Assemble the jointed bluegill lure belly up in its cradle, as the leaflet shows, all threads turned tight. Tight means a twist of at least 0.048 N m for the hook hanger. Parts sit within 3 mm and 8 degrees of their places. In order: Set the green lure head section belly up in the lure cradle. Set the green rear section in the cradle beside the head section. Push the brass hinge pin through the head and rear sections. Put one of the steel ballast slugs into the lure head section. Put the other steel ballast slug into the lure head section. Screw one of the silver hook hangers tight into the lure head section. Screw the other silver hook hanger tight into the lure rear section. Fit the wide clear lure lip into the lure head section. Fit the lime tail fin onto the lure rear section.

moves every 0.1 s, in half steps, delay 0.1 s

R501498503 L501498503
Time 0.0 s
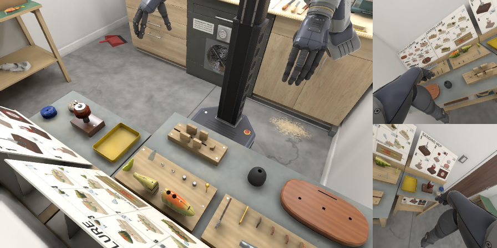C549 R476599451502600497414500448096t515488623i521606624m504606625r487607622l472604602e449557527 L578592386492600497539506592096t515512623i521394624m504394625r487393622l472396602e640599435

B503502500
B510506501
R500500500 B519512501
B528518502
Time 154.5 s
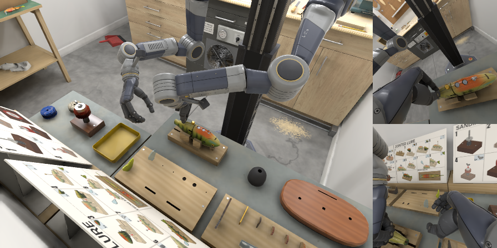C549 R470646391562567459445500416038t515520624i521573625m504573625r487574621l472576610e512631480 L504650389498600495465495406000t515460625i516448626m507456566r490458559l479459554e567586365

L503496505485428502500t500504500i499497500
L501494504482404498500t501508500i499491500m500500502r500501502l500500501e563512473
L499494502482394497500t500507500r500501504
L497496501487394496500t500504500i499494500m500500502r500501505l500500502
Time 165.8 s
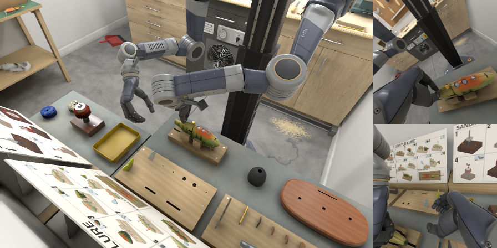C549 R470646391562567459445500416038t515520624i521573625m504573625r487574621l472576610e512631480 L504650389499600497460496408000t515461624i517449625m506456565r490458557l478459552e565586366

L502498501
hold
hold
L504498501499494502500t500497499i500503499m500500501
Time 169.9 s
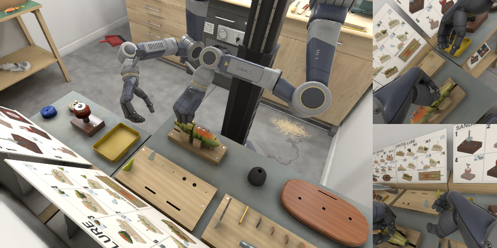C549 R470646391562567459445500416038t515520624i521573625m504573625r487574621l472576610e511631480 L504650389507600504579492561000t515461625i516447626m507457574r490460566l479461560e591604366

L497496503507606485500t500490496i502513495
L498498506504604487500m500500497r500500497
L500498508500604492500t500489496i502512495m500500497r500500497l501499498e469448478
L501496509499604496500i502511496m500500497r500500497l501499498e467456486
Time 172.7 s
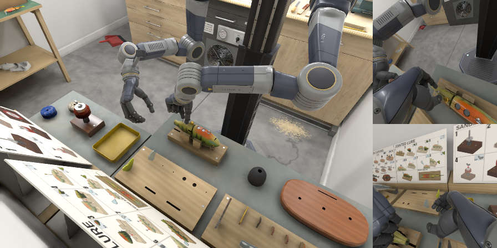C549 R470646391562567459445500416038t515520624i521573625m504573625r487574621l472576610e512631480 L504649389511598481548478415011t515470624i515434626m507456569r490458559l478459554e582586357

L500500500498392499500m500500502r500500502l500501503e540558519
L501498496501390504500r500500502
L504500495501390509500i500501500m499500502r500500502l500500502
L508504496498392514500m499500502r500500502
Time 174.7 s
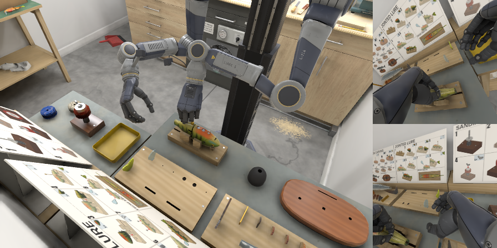C549 R470646391562567459445500416038t515520624i521573625m504573625r487574621l472576610e511631480 L504650389500600500528500596000t515460625i516445626m506456574r490460566l478461560e580612378

L502500501500514500500t501487495i502511496m500500497r500500497l501500497
L502500501500524500500t501484494i502510496e520494481
L502498501502544501500i501509496m500500497r500500497
L502496501505562497500i501508496m500500497r500500497l501500497
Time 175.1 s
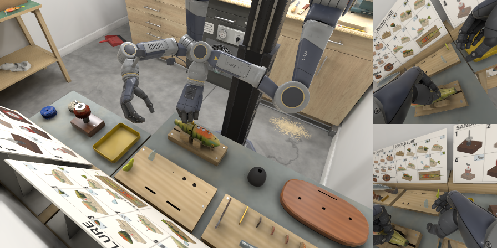C549 R470646391562567459445500416038t515520624i521573625m504573625r487574621l472576610e511631480 L504650389501600500539500592000t516461625i517450625m506456572r490460564l479461557e583612376

L503496499508570494500i502509496m500500497e548480458
L501498498511572491500t498484494i502510496m500500497r500500497
L498496499510572488500i502510495m500500497r500500497l500500498
L498496499509572486500t495484493m500500497l500500498
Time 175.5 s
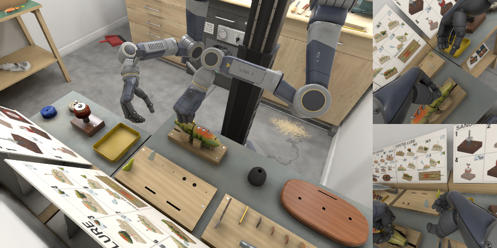C549 R470646391562567459445500416038t515520624i521573625m504573625r487574621l472576610e511631480 L505650388506600504578493562000t519460625i517450625m506456568r490460561l479461555e593608368

L497498501506572487500i502510495m500500497r500499498l500499498e502456465
L497496501505566491500
L499496502502542494500t492484494i502510495m500499497r500499499l500499499
hold
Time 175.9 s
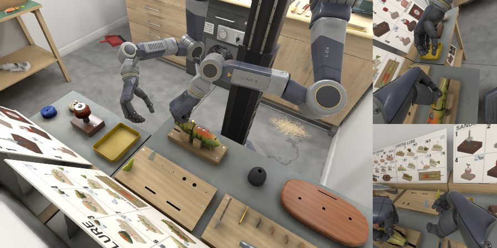C549 R470646391562567459445500416038t515520624i521573625m504573625r487574621l472576610e512631480 L504650388518598502598482511000t522460625i517450625m506456565r491460558l479460552e593599361

Lt490484494i502510495r499499499l500499499
hold
Lt489483493i502510495l500499499
Li501510495r500499499
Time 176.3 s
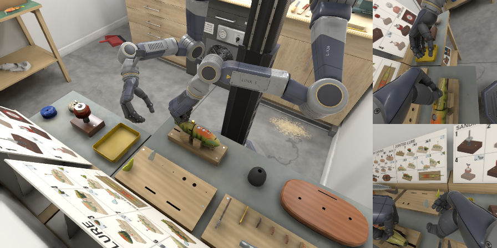C549 R470646391562567459445500416038t515520624i521573625m504573625r487574621l472576610e512631480 L504650388519598501598481508000t522461625i518450625m506455563r490459557l479459551e593598361

R496496511 Lt494492497i500505498
R484494531 L503498503500502500500t501500500i501500500r500500501
R473490548 Lt500502500i500498501r500501501l500501501
R468488557 Lt500502500i500497501
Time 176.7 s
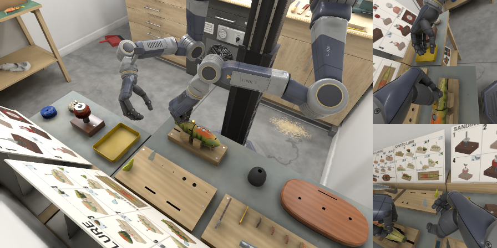C549 R468645395562567459445500416038t515520624i521573625m504573625r487574621l472576610e512631480 L504650388519598501598481508000t523462625i517450625m506455563r490459557l478458551e593599361

R469488551 L503494503500494500500t499503499i500496501
R480492538 L503488503499482504500t497507500i499489501m500501503r500500502l501500502
R489496522 L503484503498472506500t494515499i498482499m500501507r500500504l500500502
L504478501498464506500t494511500i498478499m500502507l501501505e498508506
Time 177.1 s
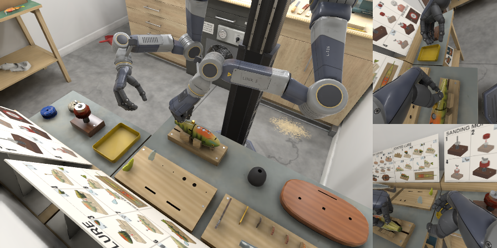C549 R461644405562567459445500416038t515520624i521573625m504573625r487574621l472576610e510631480 L504648388516599503597483519006t520470625i516441628m506456566r490459559l478459553e594600362

R501498503 L501476498496464507500t495504499i498484498m500502505l500501503e495504503
L495476494493470510500t497499500i499498499m500501504r500500502l500500503
L488478486491492510500i500505500m500499504r500500502l500500502
L480486477487524509500m500500502r500500502
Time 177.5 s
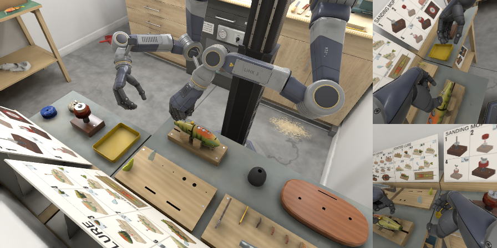C549 R461644405562567459445500416038t515520624i521573625m504573625r487574621l472576610e510631480 L502643387509600501592491538016t515474624i515429626m506458572r490459562l478460557e593600362

L473490471483546507500m500499502r500500502l500500502
L472492468481552507500i500502500r500500502e501464475
L473492471482548505500r500500502
L477494474486542506500l501501501
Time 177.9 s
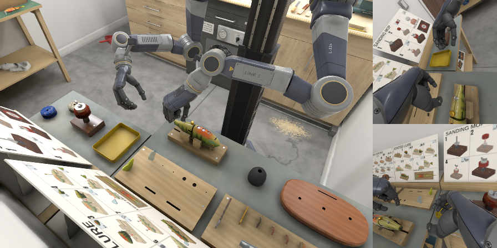C549 R461644405562567459445500416038t515520624i521573625m504573625r487574621l472576610e510631480 L497641380504599487600497508015t515474625i515432626m506457574r490459565l478460559e593595358

L483494482488534505500
L491496489492522504500
L495496494497512503500
hold
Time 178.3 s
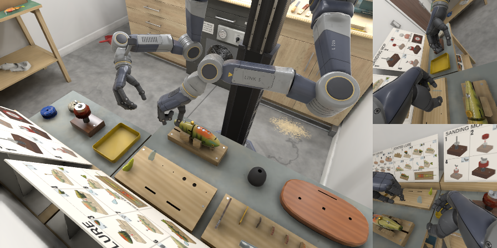C549 R461644405562567459445500416038t515520624i521573625m504573625r487574621l472576610e510631480 L492640376497598480599500486014t515474625i515432626m506457574r490459565l479461560e593591356

hold
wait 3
Lt500504501i500494501m500500504r500501501
Lt499515502i500485502m499498520r500502514l500501504
Lt500528500i502471500m498478542r498490540l501499526
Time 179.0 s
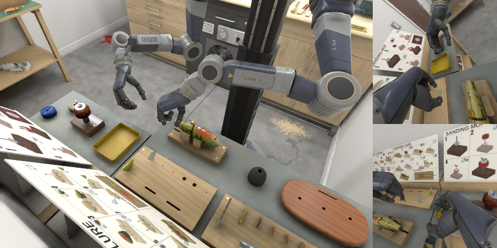C549 R461644405562567459445500416038t515520624i521573625m504573625r487574621l472576610e510631480 L492640376497598480599500485015t515475625i515432626m506457574r490460566l479461560e593590356

Lt500530499i503472499m497445546r495459554l497476546
Lt501525497i503481498m498446531r496433540l492442540
Lt500514497i504488497m500462510r499443517l491440519
Lm501481500r502474501l496461500
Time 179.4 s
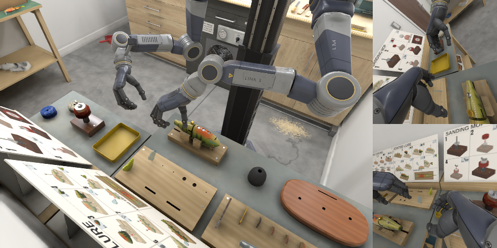C549 R461644405562567459445500416038t515520624i521573625m504573625r487574621l472576610e510631480 L492640376497598480599500485085t515506625i518400626m503413625r486426621l476440606e593591356

Lr501490498l500485495
Ll501493496
Li501496499l501495497
hold
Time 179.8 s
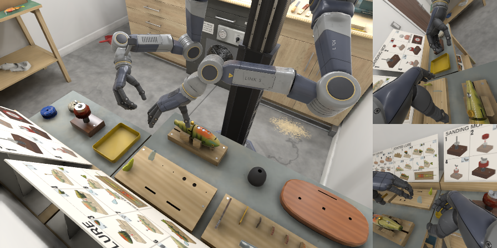C549 R461644405562567459445500416038t515520624i521573625m504573625r487574621l472576610e510631480 L492640376497598480599500485096t515512623i520398625m504394625r487395622l472400604e593591356

L499504497497504501500t500487502i500505500m500507500r500509500l500507503
L492512491495512503500t500482502i500512501m500512500r500513500l500511505
L486520485492522504500t500484501m500512500r500513500l500511505
L477528478487532507500t500489500m500512500r500513500l500513502e493488496
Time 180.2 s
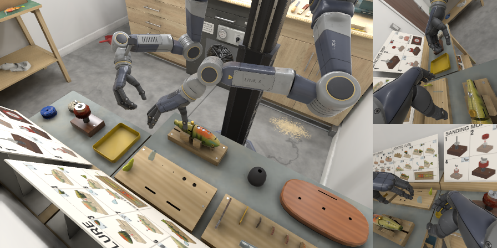C549 R461644405562567459445500416038t515520624i521573625m504573625r487574621l472576610e510631480 L491642375495597478598501481086t515502625i521403627m504400625r487401621l473406607e593590356

L470536474484540510500t500489500i500506499m500512500r500513500l500512500e489486496
L469538472486542510500t500486500i500509499m500512500r500513500l500510500
L471534472486540510500t500488500i500510500m500512500r500512500l499502499
L474528475486534510500t500492500i500511500m500512500r500506500l500504500
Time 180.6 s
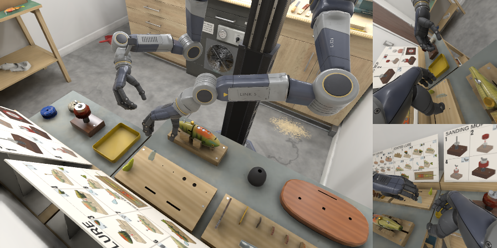C549 R461644405562567459445500416038t515520624i521573625m504573625r487574621l472576610e510631480 L484649369483594472589503455058t515487625i521413626m504415625r487417621l473421609e591588355

L483522482489526509500t500498500i500511500m500505500r500505500l500503500
L489514488494516506500t500498500i500505500m500505500r500504500
L495506496497510503500t500501500m500501500
L500502500t500495499i500502500m500503500
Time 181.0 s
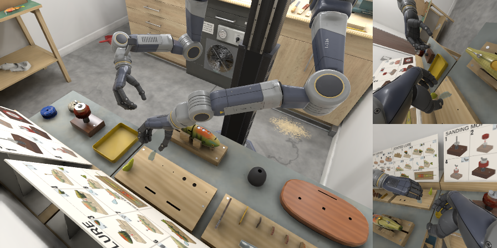C549 R461644405562567459445500416038t515520624i521573625m504573625r487574621l472576610e510631480 L479654365471591470578504438040t515480625i521425626m504425625r487425621l473425609e588590357

Lt500499500
Lt500496499
Lt500501500
hold
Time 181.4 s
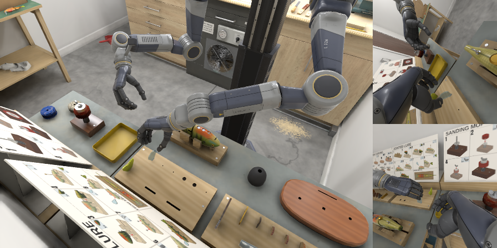C549 R461644405562567459445500416038t515520624i521573625m504573625r487574621l472576610e510631480 L479655364470591470577504436035t515478624i521427626m504428625r487427621l473425609e588591357

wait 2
L499520496t500496500i500506500m500505500r500505500l500504500
L495542488498500499500
L495550488i500506500m500505500r500505500l500504500e480520517
L496544492t500496500i500506500m500505500r500505500l500505500
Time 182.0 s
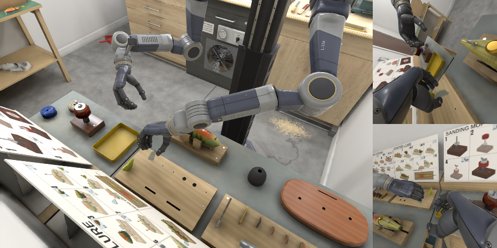C549 R461644405562567459445500416038t515520624i521573625m504573625r487574621l472576610e510631480 L478661363471590469577503436027t515475624i521432626m505432625r487432621l473428609e587593359

L499532496500500500500i500506500m499505500r500505500l500505500
L501520498t500497500i500506500m499505500r500505500l500505500
L503510499t500496500i500506500m500505500r500505500l500505500
Lt500496500i500506500m500506500r500505500l500505500
